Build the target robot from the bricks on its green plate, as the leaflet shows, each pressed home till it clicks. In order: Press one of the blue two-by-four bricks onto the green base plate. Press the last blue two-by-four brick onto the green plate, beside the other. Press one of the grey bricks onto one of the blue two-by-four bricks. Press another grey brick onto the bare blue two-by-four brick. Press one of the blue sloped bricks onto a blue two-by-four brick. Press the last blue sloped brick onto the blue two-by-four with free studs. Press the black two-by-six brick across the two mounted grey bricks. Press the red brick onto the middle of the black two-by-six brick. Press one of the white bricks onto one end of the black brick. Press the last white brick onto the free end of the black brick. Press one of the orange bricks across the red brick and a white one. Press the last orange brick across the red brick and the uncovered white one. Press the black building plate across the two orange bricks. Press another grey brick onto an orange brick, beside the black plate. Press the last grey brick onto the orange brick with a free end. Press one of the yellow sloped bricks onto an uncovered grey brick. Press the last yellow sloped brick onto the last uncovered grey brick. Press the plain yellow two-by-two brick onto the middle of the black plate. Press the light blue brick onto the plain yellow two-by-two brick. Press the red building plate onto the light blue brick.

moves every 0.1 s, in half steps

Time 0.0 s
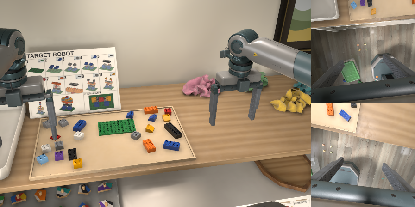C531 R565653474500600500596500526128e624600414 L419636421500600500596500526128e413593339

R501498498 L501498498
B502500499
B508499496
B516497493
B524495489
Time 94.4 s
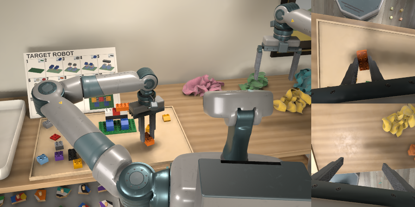C531 R621653551500600500600500497128e660600477 L493702514501600500414500448030e416638480

L430424554500434500500e483470469
L417428564499430502500
L413430568501430503500
L411430568501430503500
L411430568501430503500
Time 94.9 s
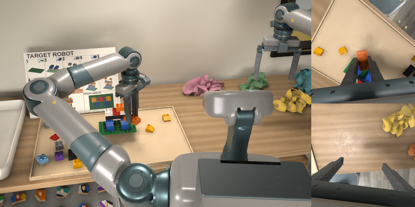C531 R621653551500600500600500497128e660600477 L476688528501600499449500414030e412633474

L408434569501428503500
L407440570501428503500e506478496
L406456574501428503500e510482502
L403476575501430503500e510490507
L413504567501434503500
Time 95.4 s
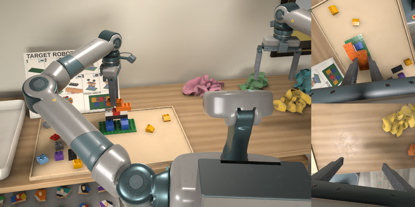C531 R621653551500600500600500497128e660600476 L457678543501600499497499400030e413630473

L430530554501442503500
L457548533501460503500
L479552517
L494538504502492501500
hold
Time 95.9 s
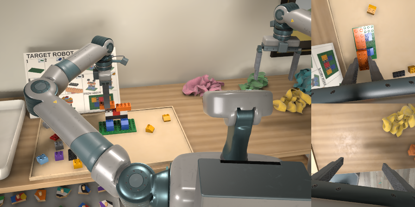C531 R621653551500600500600500497128e660600476 L450686549500600499519499402030e412634474

hold
hold
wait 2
L504504500502500501500
L509510500
L509512500
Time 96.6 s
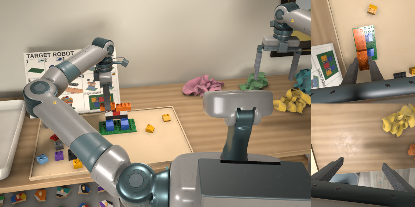C531 R621653551500600500600500497128e660600476 L450688549500600500520500402030e412634474

L509512500
hold
L504504495
L501500498
L500504500
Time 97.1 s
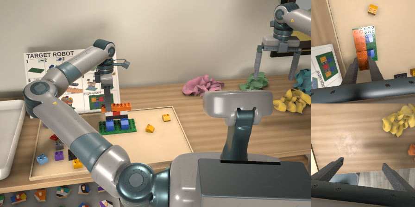C531 R621653551500600500600500497128e660600476 L451690549500600501520501402030e411635474

L500516500
L501530498
L501532498e499508502
L501528498
L501514498
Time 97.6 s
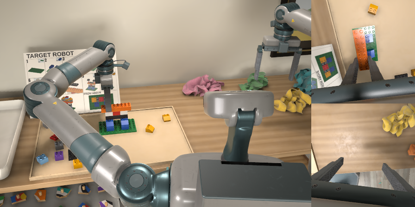C531 R621653551500600500600500497128e659600477 L451691549500600501520501402030e411635474

L501504498
L501502498
hold
hold
hold
hold
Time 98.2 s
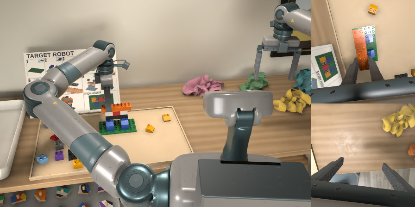C531 R621653551500600500600500497128e659600477 L451691549500600501520501402030e412635474

hold
L501500498500500500516
L501494498500500500508
L501474498
L500450496500498500500
L493438482500480500500
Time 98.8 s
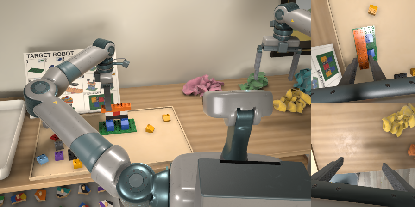C531 R621653551500600500600500497128e660600476 L451688549500600500520500402038e412634474

L481440463500458500500
L464460438500438500500e467488450
L453482418500428500500e451502432
L446506406500424500500e443516422
L445522403498424499500e442530419
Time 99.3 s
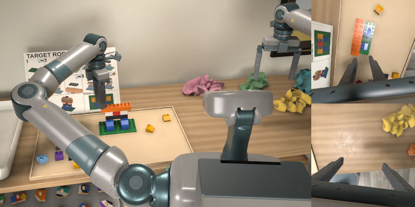C531 R621653551500600500600500497128e660600476 L444681537500600501556501417038e405633463

L446536406498422499500e444540420
L447542408498422499500e446546419
L448546409498422499500e451548419
L449548407498422499500
L449548407498422499500
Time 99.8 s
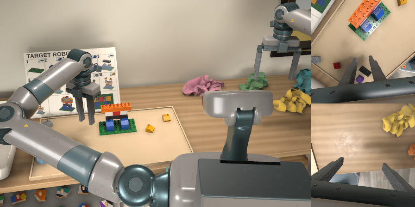C531 R621653551500600500600500497128e660600477 L433689519500600501591500459038e393642445

L449548407498422499500
L448548409500422500500
L451550414500424500500
L464552434498434499500
L477550457498446499500
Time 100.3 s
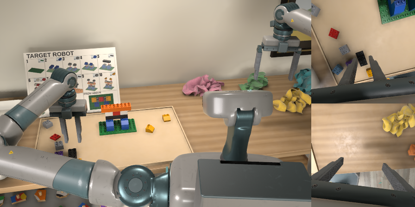C531 R621653551500600500600500497128e659600477 L422700501500600501599500512038e386656427

L490536478498466499500
hold
hold
hold
hold
L503504497499500502500
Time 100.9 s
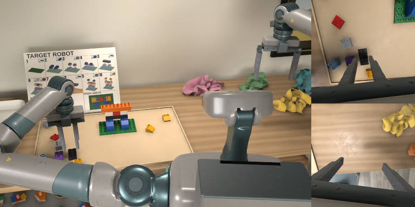C531 R621653551500600500600500497128e659600477 L421705499500600500596500527038e386659424

L505514498
L505530498
L503540497
L501538498
L501526498
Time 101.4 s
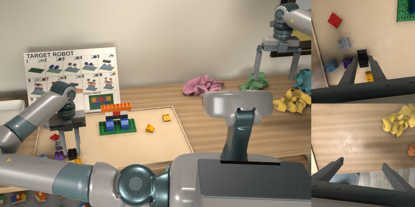C531 R621653551500600500600500497128e659600477 L421711498500600499596501527038e385660424

hold
L501504498502500501497
hold
hold
L503496499500500500497
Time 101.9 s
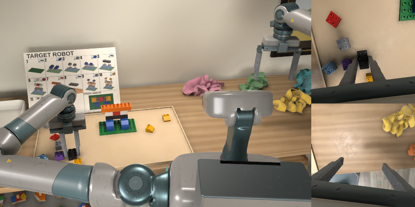C531 R621653551500600500600500497128e659600477 L421713498499600500596501527035e385661423

hold
L503496499500500500497
L501498498
hold
L501494498
L501466498
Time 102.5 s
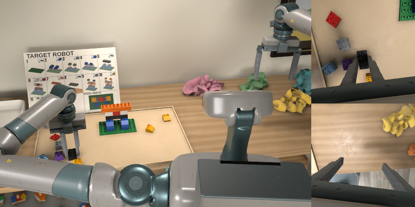C531 R621653551500600500600500497128e659600477 L421713498500600500596500527031e385661423

L504438500500502500496
L512418512500520500509
L524418526500540500500
L537426549500558500500e520434568
L551436568500570500500e527426582
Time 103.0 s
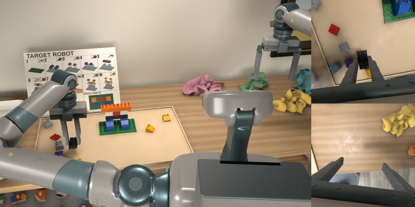C531 R621653551500600500600500497128e659600477 L424699502500600500600500510031e387655430

L559440579499574502500
L563444585502576501500
L565446586502574501500
L565446586501574498500
L565446586500576500500
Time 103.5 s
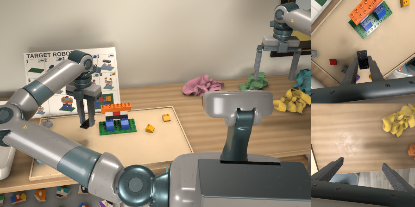C531 R621653551500600500600500497128e659600477 L436688519500600499591500458031e395640448

L564448588502576501500e560442590
L566454588502576501500
L567460591502576501500
L569468592502576501500
L569478592503574499500
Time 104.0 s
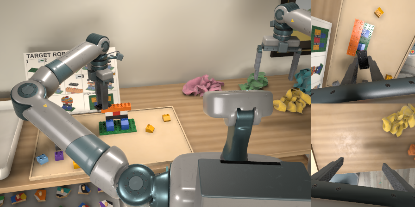C531 R621653551500600500600500497128e659600477 L449679538500600499556499417031e408630467

L559498579503570499500
L547520561503562499500
L528532536502544501500e528510536
L514534517e512510518
L505524504
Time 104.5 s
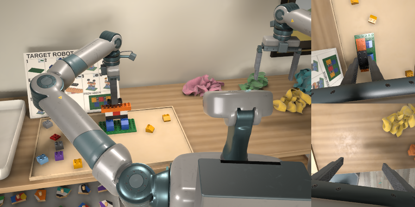C531 R621653551500600500600500497128e660600476 L458683550500600500520500402031e416630477

hold
hold
hold
hold
L503500499500500500490
L505504498
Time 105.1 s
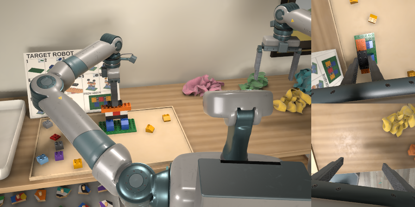C531 R621653551500600500600500497128e660600476 L458684550500600500519500402031e416631477

L506508501
L506508501
L507506499
L506502496
L502500495
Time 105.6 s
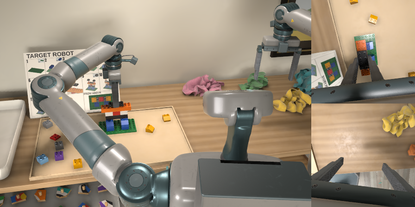C531 R621653551500600500600500497128e660600476 L459686551500600500519500402030e416632478

L498504495
L497516497
L498530499498500499500
L498534499
L498532499
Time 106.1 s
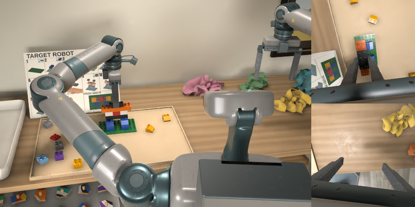C531 R621653551500600500600500497128e660600477 L459686550500600501519501402030e416632478

L498522499
L498512499
L498508499
hold
hold
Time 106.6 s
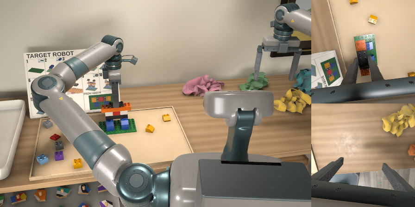C531 R621653551500600500600500497128e659600477 L459686550500600500520500402030e416632478

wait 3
L499504497
L501500498
L500498496
hold
L497500497
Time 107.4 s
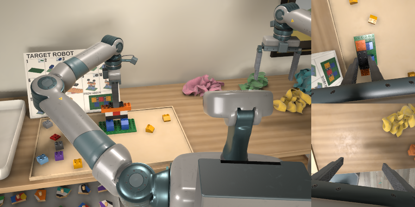C531 R621653551500600500600500497128e660600477 L459686550500600500519500402030e416632478

L498500499
L500500500
L504502500
L503516499
L503530497
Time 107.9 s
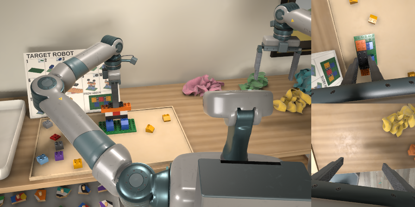C531 R621653551500600500600500497128e660600477 L459686550500600499520499402030e416633478

L503532497
L502528496e499508502
L502514496498500499500
L502502496
L502500496
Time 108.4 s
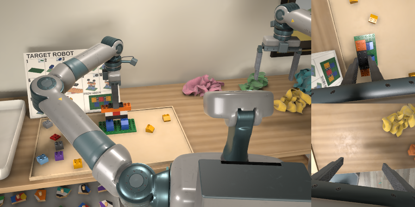C531 R621653551500600500600500497128e659600477 L459687550500600500520500402030e416633478

hold
L503500497
hold
hold
L503498497500500500515
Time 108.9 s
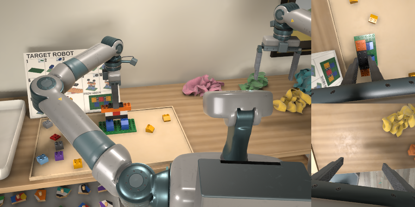C531 R621653551500600500600500497128e659600476 L459687550500600500520500402030e416633478

L503494497500500500516
L503480499
L498464495
L478452481500498500500
L454448462500494500500
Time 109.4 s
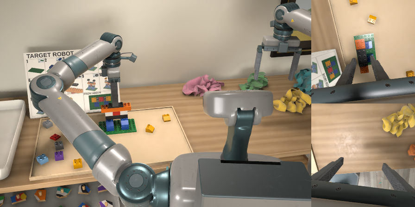C531 R621653551500600500600500497128e660600476 L457682549500600500520500402046e416631477

L422462439500492500500e452500441
L401484423500490500500e436514423
L390512414500490500500e426532410
L388534413498490499500e425550408
L390550414498490499500e430558407
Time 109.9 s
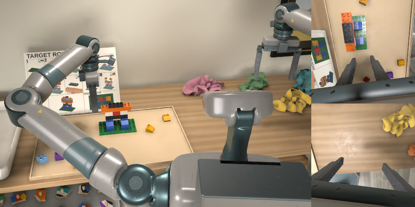C531 R621653551500600500600500497128e660600476 L437682534501600500527500404046e403635461

L391558414497490501500e437560406
L391560414499490502500
L393562415499490502500
L392562417500490500500
L398564420500490500500
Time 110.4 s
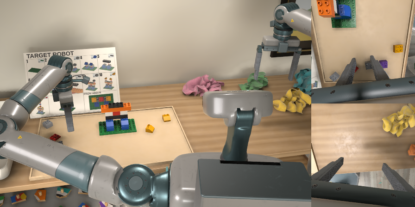C531 R621653551500600500600500497128e660600477 L414695517501600500534500406046e390648441

L419564436499490502500
L448560455499492502500
L473542477
L490522489
hold
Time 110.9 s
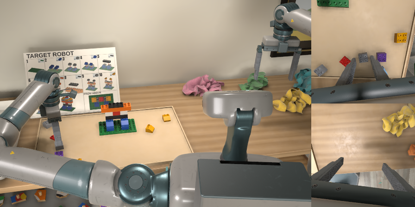C531 R621653551500600500600500497128e659600477 L405705510500600500538500407046e387657429

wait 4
L503498499
hold
hold
L503518499500502500500
L503536499500502500493
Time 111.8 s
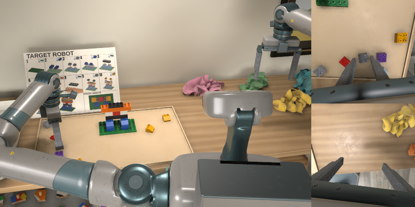C531 R621653551500600500600500497128e659600477 L405706510500600500537500407045e386657429

L503540499
L503528499
hold
hold
hold
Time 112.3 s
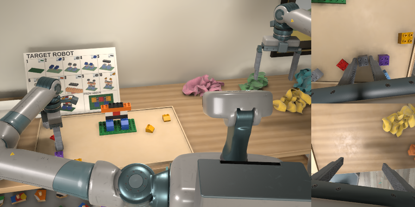C531 R621653551500600500600500497128e659600477 L405711510500600500537500407039e386659429

L501498498500500500494
hold
hold
hold
L501496498500500500466
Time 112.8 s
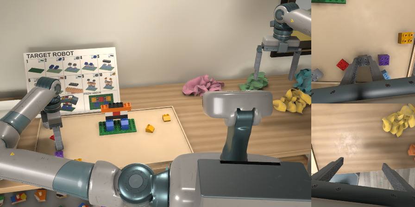C531 R621653551500600500600500497128e659600477 L405711510500600500537500407029e386659429

hold
L501494498
L503480499
L505464502
L518440514502504501500
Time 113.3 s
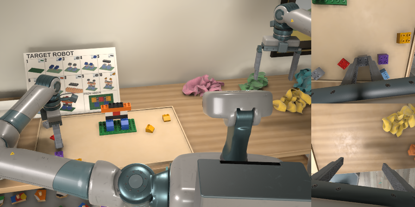C531 R621653551500600500600500497128e659600477 L406708510500600500537500407030e386658429

L536424532500506500500e515456550
L560416551500510500500e524442574
L580416571500510500500e534432592
L591422580500510500500e544428603
L596424584500510500500e552428604
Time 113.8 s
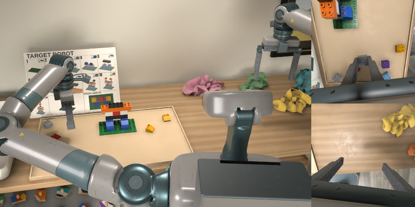C531 R621653551500600500600500497128e660600477 L419693523500600499531499405030e391647443

L597424587502512501500e559428603
L597424587502512501500
L601428589502512501500
L599440588502510501500
L589468579500510500500
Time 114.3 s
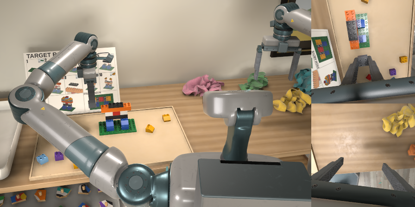C531 R621653551500600500600500497128e659600477 L438679541500600499523499403030e405634464

L574498566503508499500
L549522542503506499500
L526530520
L509522504
hold
